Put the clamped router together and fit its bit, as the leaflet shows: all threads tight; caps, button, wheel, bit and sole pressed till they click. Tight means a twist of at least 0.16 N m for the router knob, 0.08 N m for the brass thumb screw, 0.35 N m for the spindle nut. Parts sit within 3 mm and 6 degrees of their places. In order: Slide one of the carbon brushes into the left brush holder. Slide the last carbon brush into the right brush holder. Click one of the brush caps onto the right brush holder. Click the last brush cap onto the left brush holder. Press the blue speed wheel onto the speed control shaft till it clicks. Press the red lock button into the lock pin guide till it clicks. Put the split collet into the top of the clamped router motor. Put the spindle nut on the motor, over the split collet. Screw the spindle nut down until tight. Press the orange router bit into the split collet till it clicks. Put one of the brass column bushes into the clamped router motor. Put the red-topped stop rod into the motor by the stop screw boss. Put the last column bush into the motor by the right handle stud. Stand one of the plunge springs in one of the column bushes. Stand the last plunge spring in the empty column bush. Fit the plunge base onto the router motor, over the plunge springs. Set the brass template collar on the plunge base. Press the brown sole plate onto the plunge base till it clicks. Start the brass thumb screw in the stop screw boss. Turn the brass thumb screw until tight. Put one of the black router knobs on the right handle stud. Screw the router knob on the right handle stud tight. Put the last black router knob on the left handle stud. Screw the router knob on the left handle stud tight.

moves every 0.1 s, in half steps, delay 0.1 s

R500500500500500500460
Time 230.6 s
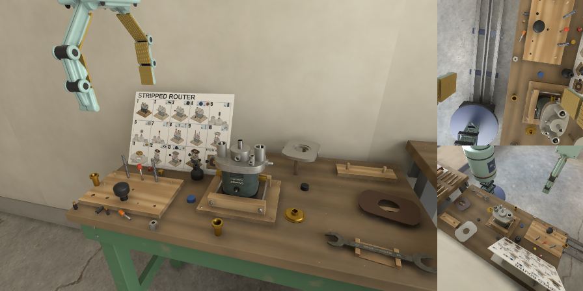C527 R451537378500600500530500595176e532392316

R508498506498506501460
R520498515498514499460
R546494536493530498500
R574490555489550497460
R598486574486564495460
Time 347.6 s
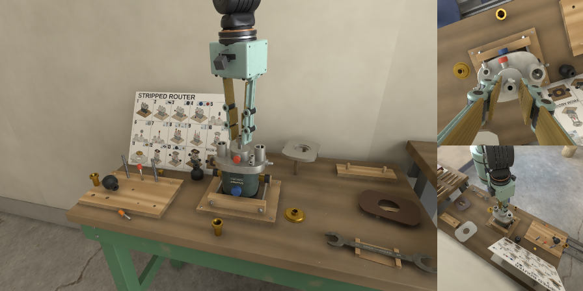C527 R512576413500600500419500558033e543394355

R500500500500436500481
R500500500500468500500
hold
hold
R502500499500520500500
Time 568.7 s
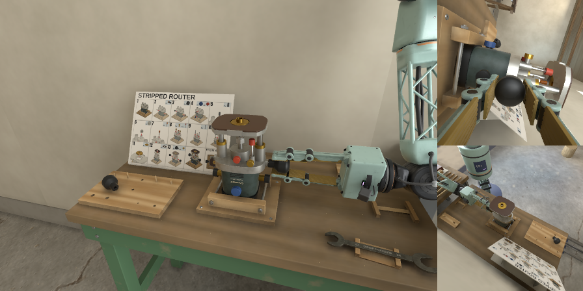C527 R540598404405500530503401511045e619486417

R500500500422500524500
R500500500420500525500
R500500500422500524500
R500500500422500524500
R500500500422500524500
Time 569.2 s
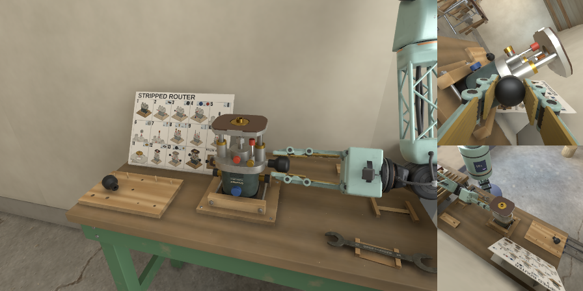C527 R540598404405500530522431569045e619486417

R500500500422500524500
R500500500422500524500
R500500500422500524500
R500500500422500524500
R500500500431500522500
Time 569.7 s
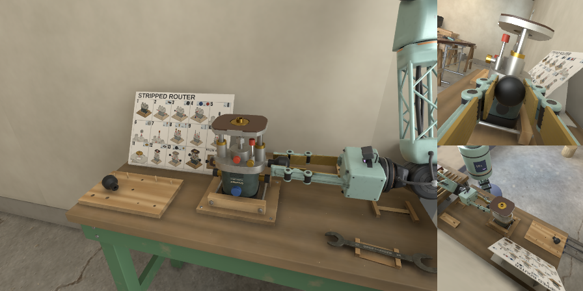C527 R540598404405500530530500595045e619486417

R500500500460500512500
hold
hold
R500500500502500499510
hold
R502500499
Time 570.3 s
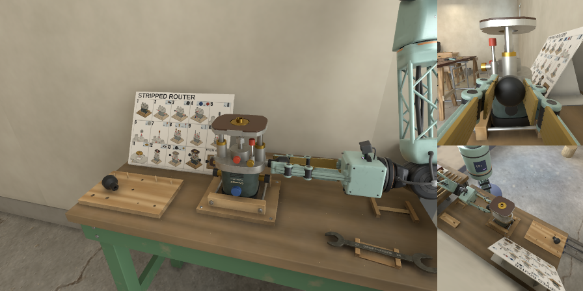C527 R540598404405500530529518594053e619486417

R502500499506500498500
R500500500532500490500
R500500500561500480500
R500500500575500477500
R500500500578500476500
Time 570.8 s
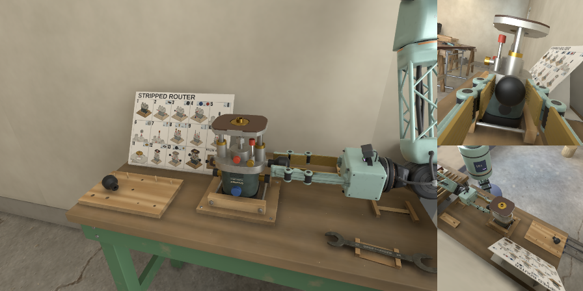C527 R540598404405500530529472592055e619486417

R500500500578500476500
R500500500578500476500
R500500500578500476500
R500500500578500476500
R500500500578500476500
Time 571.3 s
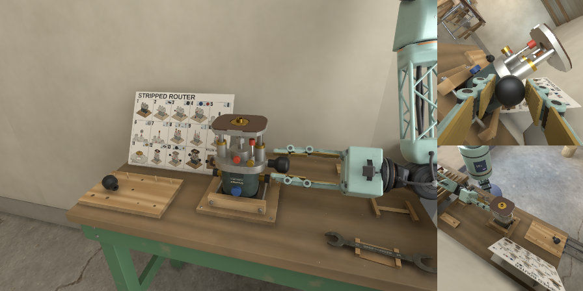C527 R540598404405500530515413548055e619486417

R500500500578500476500
R500500500578500476500
R500500500578500476500
R500500500578500476500
R500500500578500476500
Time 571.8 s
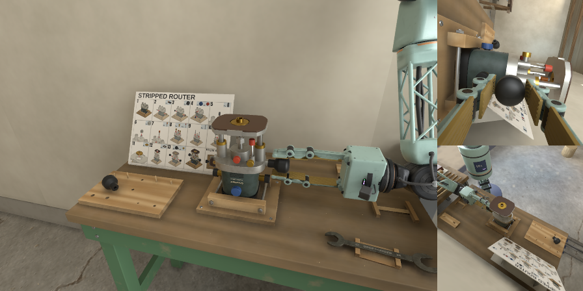C527 R540598404405500531495401485055e619487417

R500500500576500476500
R500500500576500476500
R500500500578500476500
R500500500578500476500
R500500500578500476500
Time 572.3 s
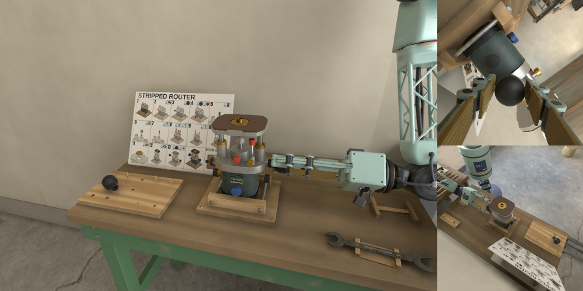C527 R540598404405500531476439424055e619487417

R500500500578500476500
R500500500578500476500
R500500500578500476500
R500500500578500476500
R500500500578500476500
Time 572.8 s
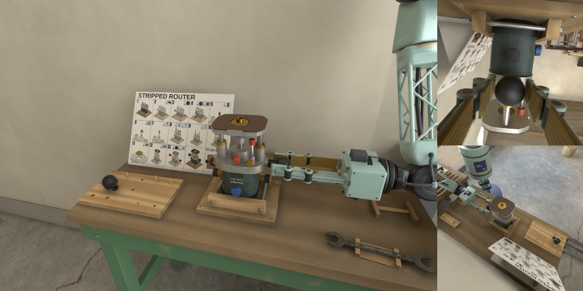C527 R540598404405499530470519406055e619487417

R500500500578500474500
R500500500578500474500
R500500500576498476500
R500500500576498476500
R500500500578500476500
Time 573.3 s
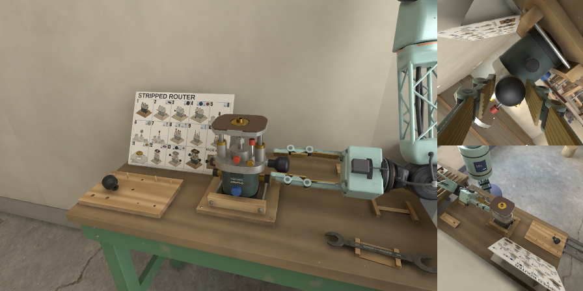C527 R540598404404500530481576438055e619487417

R500500500578500476500
R500500500578500476500
R500500500578500476500
R500500500578500476500
R500500500578500476500
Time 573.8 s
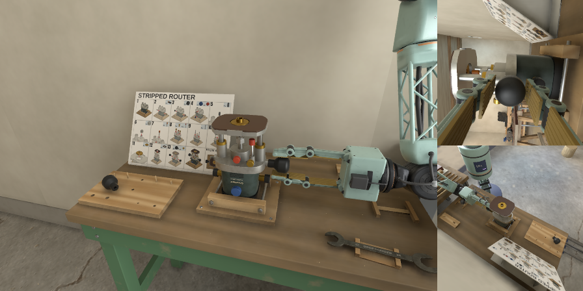C527 R540598404404500530504599513055e619487417

R500500500578500476500
R500500500576500476500
R500500500578500476500
R500500500578500476486
R500500500557500481500
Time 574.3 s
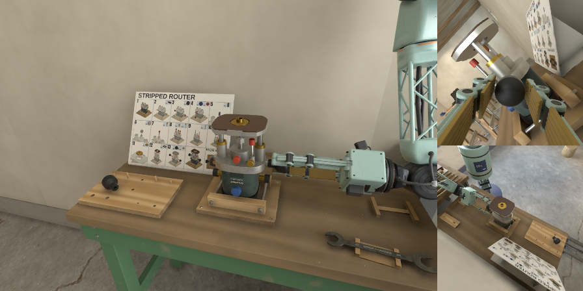C527 R540598404404500530523564574055e619486417

R500500500527500491500
hold
hold
R500500500479500507500
R500500500448500515493
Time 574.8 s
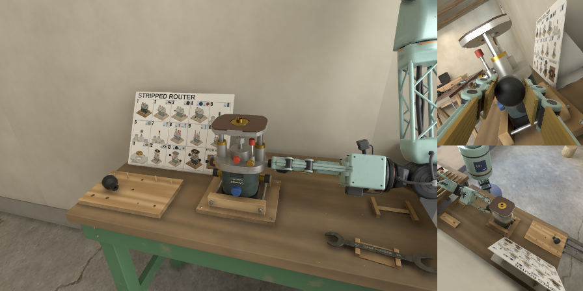C527 R540598404404500530522567571045e619486417

R500500500427500523504
R500500500422500524500
R500500500422500524500
R500500500422500524500
R500500500422500524500
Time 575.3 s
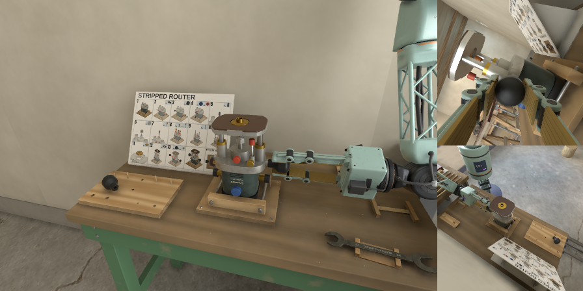C527 R540598404404500530505599515045e619486417

R500500500422500524500
R500500500422500524500
R500500500422500524500
R500500500422500524500
R498500501422500524500
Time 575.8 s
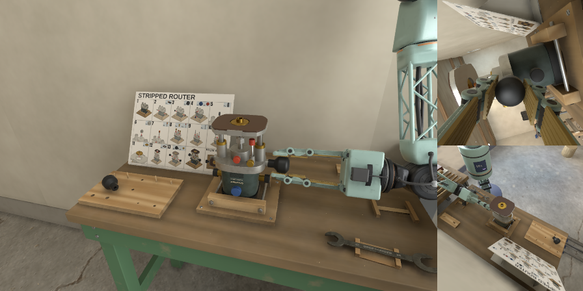C527 R540598404405500530481578440045e619487417

R498500501422500524500
R500498500422500524500
R500498500422500524500
R500498500422500524500
R498498501422500524500
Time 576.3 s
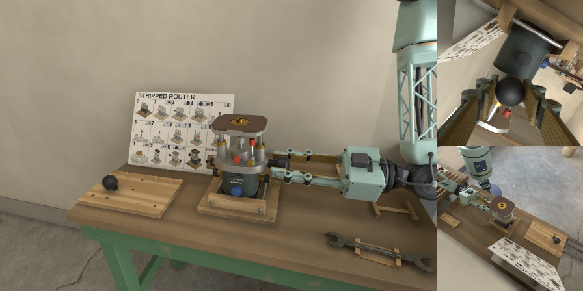C527 R540598404405500530471520407045e619487417

R498498501422500524500
R498498501422500524500
R500498500422500524500
R500498500422500524500
R498498501424500524500
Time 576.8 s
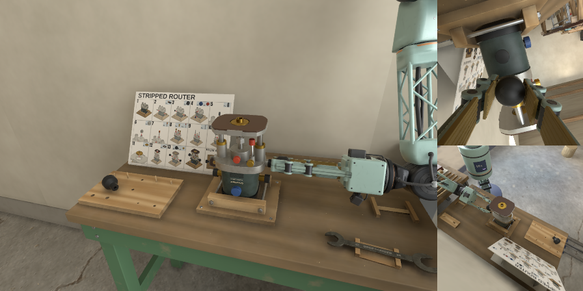C527 R540598404405500530474447419045e619487417

R498498501424500524500
R498498501422500524500
R499500502422500524500
R499500502422500524500
R499500502422500524500
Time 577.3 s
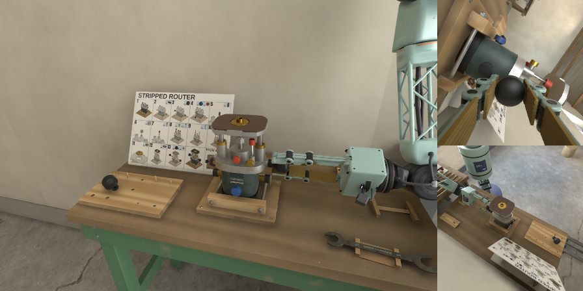C527 R540598404405500530492403476045e619487417

R499500502422500524500
R499500502422500524500
R499500502422500524500
R499500502422500524500
R499500502422500524500
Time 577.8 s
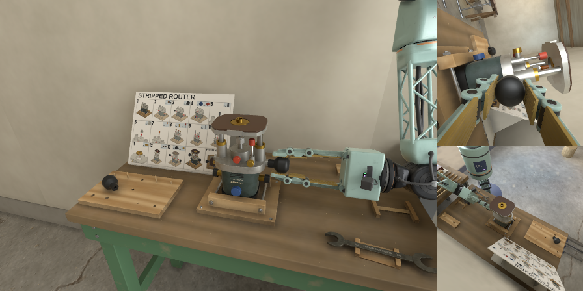C527 R540598404405500530514412546045e619486417

R499500502422500524500
R499500502422500524500
R498500501422500524500
R498500501422500524500
R498500501422500524500
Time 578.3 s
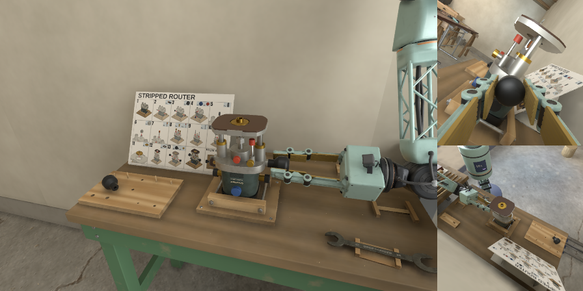C527 R540598404405500530528470591045e619486417

R498500501422500524500
R498500501431500522500
R498500501462500512500
R498500501486500504500
hold
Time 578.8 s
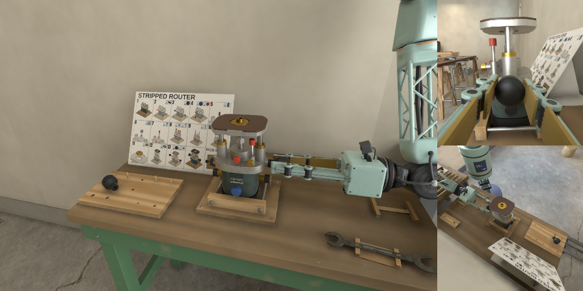C527 R540598404405500530529519594045e619486417

hold
R498500501502500499510
hold
hold
R498500501508500498500
R500500500532500490500
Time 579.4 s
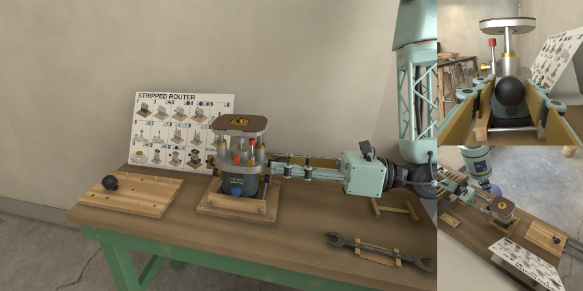C527 R539598404405500530529518594056e618486417

R500502500561500480500
R500500500576500476500
R500500500578500476500
R500500500578500476500
R500500500578500476500
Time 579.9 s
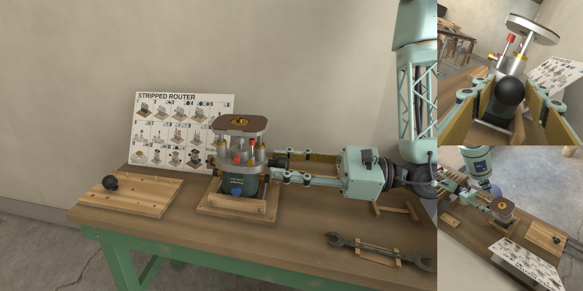C527 R539598404405500530526451583055e618486417

R500500500578500476500
R500500500578500476500
R500500500578500476500
R500500500578500476500
R500500500576500476500
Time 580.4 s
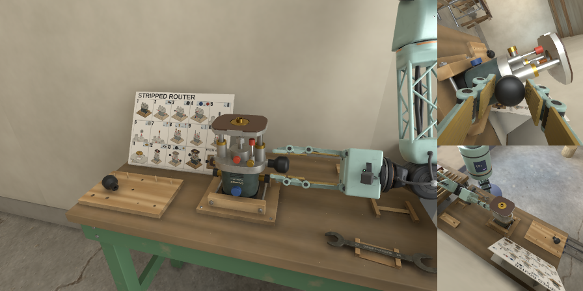C527 R539598404405500530511407535055e618486417

R500500500578500476500
R500500500578500476500
R500500500578500476500
R500500500576500476500
R500500500576500476500
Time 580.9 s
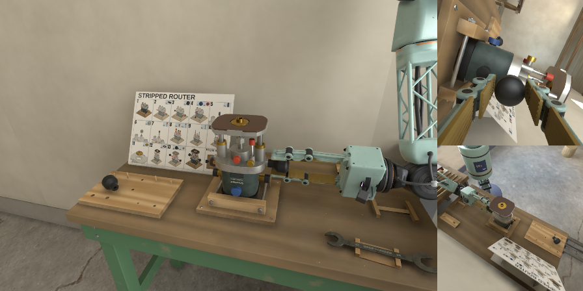C527 R539598404405500530488407464055e618486417

R500500500578500476500
R500500500578500476500
R500500500578500476500
R500500500578500476500
R500500500565500479486
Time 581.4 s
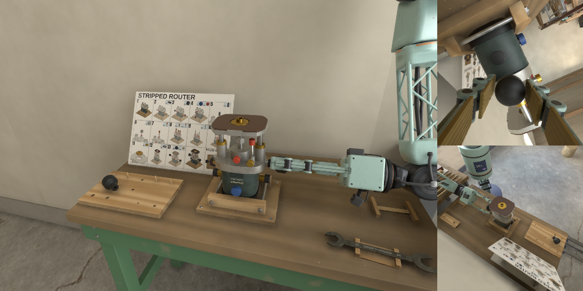C527 R539598404405500530471466410055e618487417

R500500500536500489500
hold
R500500500500498500492
R500500500485498504500
R500500500456500513500
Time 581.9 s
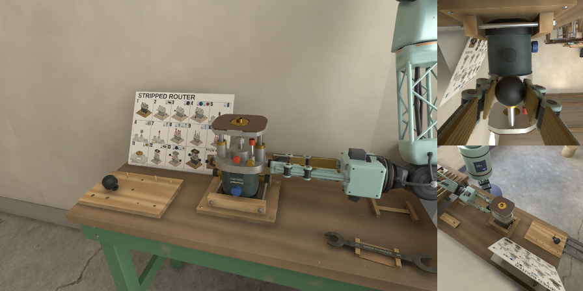C527 R539598404405500530471481406045e618486417

R500500500431500522504
R500500500422500524500
R500500500422500524500
R500500500422500524500
R500500500420500527500
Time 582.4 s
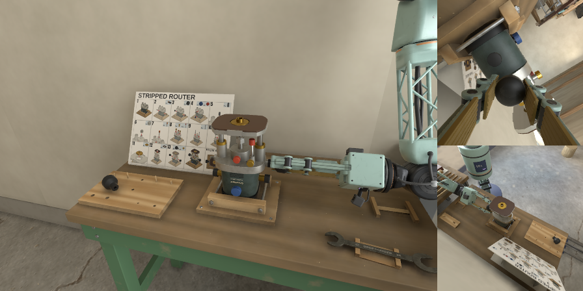C527 R539598404405500530480424438045e618486417

R500500500420500527500
R500500500420500527500
R500500500422500524500
R500500500422500524500
R500500500420500527500
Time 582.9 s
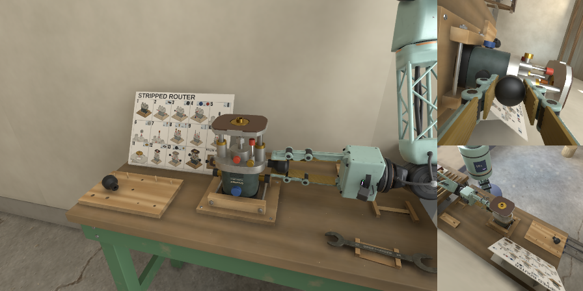C527 R539598404405501530503401513045e618486417

R500500500420500527500
R500500500422500524500
R500500500429500522500
R500498500437500520500
R500498500443500519500
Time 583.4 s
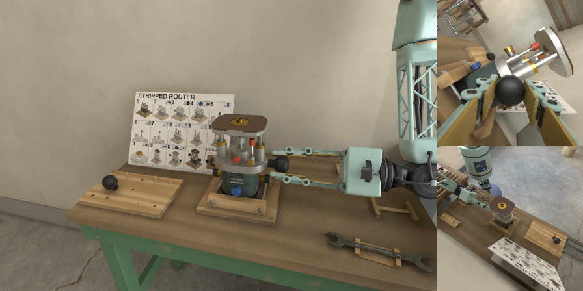C527 R539599404405500530520427566046e618486417

R499498498450500515500
R500498500458500513500
R502500499468500510500
R502500499479500506500
hold
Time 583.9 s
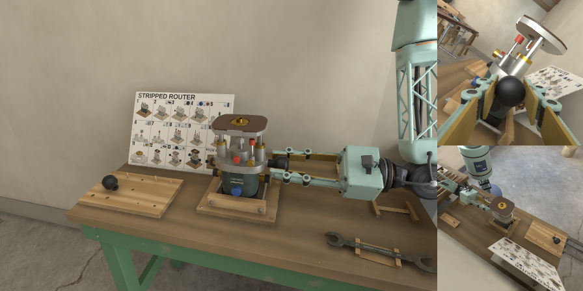C527 R539598404405500530527456586045e618486417

hold
R502500499494500502514
hold
hold
R500500500
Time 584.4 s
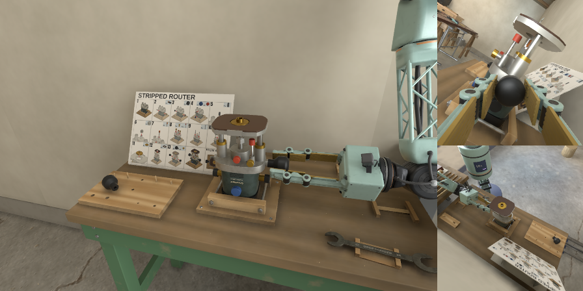C527 R539598404405501530527459587060e619486417

hold
hold
R500498500
R498486494
R495472489
R494460483
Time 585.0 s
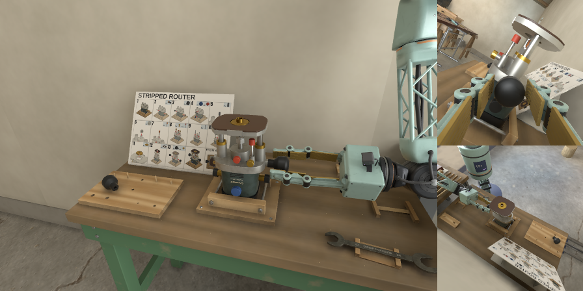C527 R539595403405501530527460587059e618483416

R492454477
R490454470501498502500
R487462456498496501506
R477468427494490502500
R468466399494484502500
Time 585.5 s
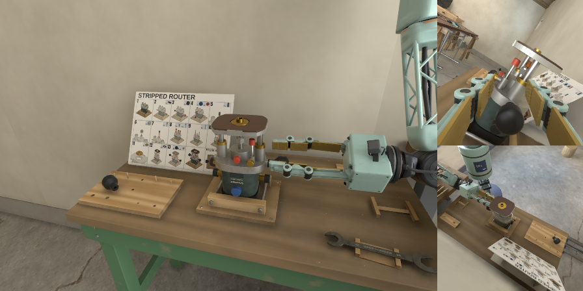C527 R536585392404502528525461589065e613473413

R463452390507476504500
R467434397526470506500
R477418427548466510500
R488412460561464513500
R499414490570464515500
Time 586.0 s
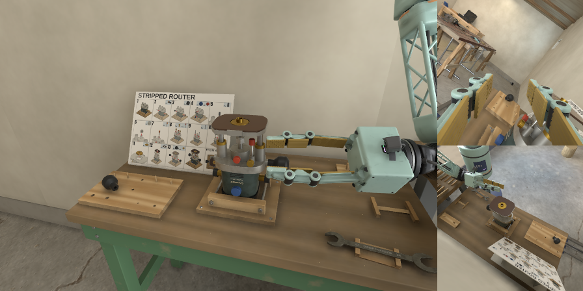C527 R528569371400496509509442581065e608461408

R506420507572468516500
R508426525572474514500
R513432542574478514500
R521438565573482512500
R527448588569488511500
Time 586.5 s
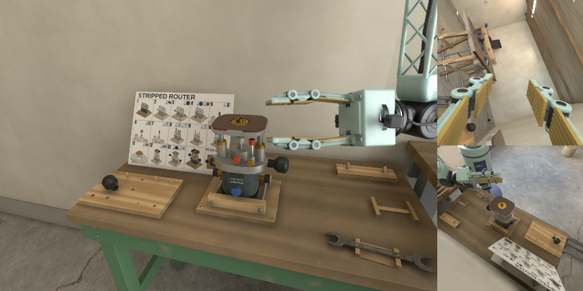C527 R531549376403490477503404530065e613438395

R530460593556494508500
R527476588539500506500
R519488565524504504500
R511494543513506503500
R505498517
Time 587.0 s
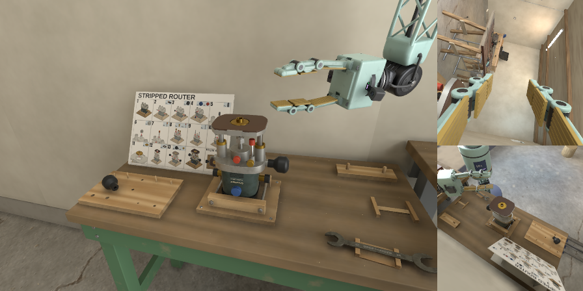C527 R537542397405497468506401490065e619431391

hold
hold
hold
hold
B504503497
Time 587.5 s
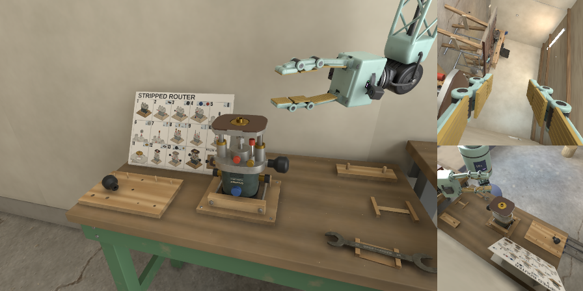C527 R538542399405497470507401489065e620431391

B511508492
B520514486
B527520481
B534526476
B540532471
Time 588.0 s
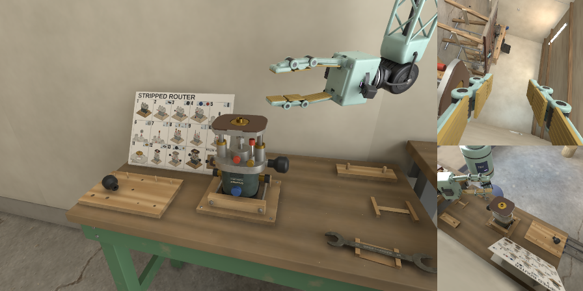C527 R533542407403497476506401489065e614431396

R499500502 B545537467
B548540464
B550544462
B551548461
B550550460
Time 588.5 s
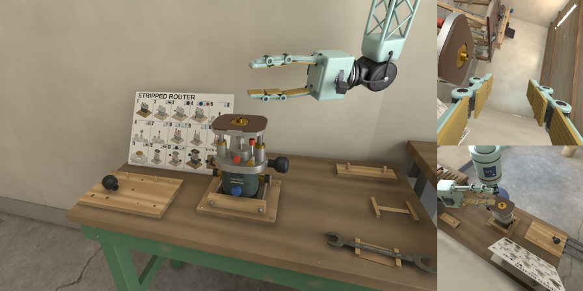C527 R523542425401497487505401488065e601431405

B548551461
B545550462
B541548464
B536545467
B531541470
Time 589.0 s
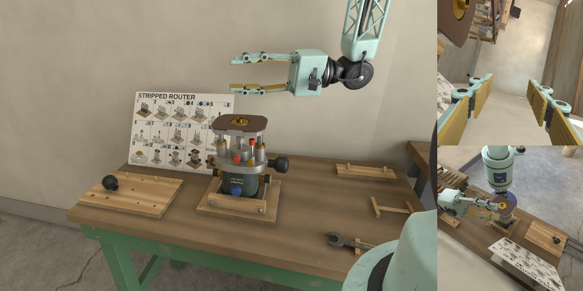C527 R511542445400497502503401487065e586431412

B526536475
B520529480
B514522485
B508513491
hold
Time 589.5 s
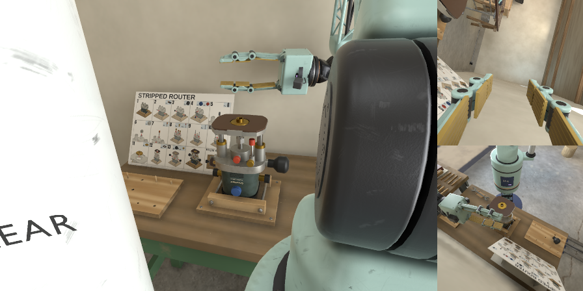C527 R506542452400497509502401487065e579431414

hold
hold
hold
hold
R498498499
R489494490506496498500
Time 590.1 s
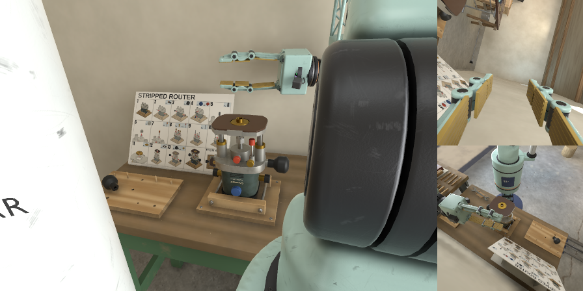C527 R506542452400497509502401487065e579431414

R476484479511490495500
R453470461523480492500
R434462445536468487500
R421462442547460482500
R419466449553456480500
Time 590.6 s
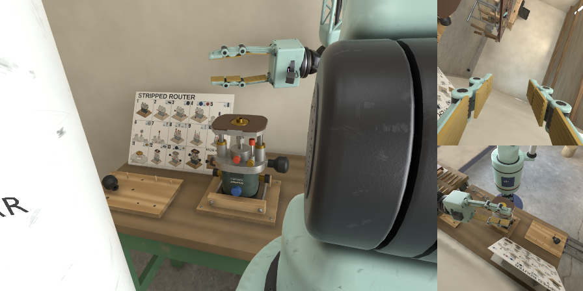C527 R495535443400504492499406467065e565419409

R421474456555456482500
R425480464555456482500
R430484469556454484500
R431488472556454485500
R432492478555454488500
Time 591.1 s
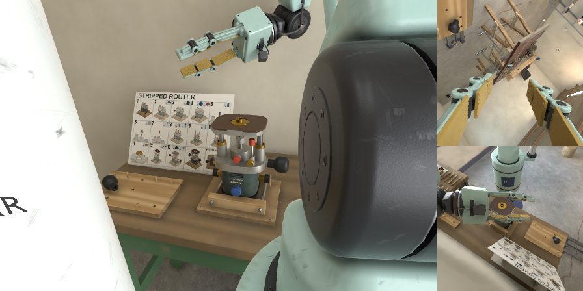C527 R473529432415535460510437423065e540403397

R430492479553452490500
R431494481550452493500
R433496482548450496500
R432496485547446498500
R430498483545444499500
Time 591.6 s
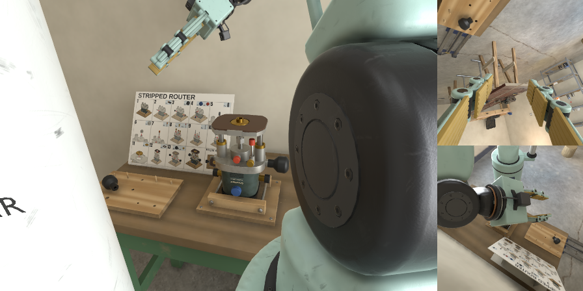C527 R457528428437559449543471414065e518395386

R428502486540442502500
R431502487536440503500
R430508491532438504500
R429514487528436505500
R427524490522434505500
